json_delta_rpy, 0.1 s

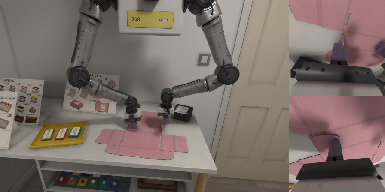R 9 -65 823, 3 20 -98, 16 97 21, 0. L 40 115 875, 0 0 -100, -16 -99 0, 0. Base. Camera 911 -59 1401, -92 5 -38, 4 100 3

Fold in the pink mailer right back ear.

{"left": {"position": {"x": -2.3, "y": -13.2, "z": -4.4}, "rotation": {"roll": -2.0, "pitch": 0.4, "yaw": 0.0}}}
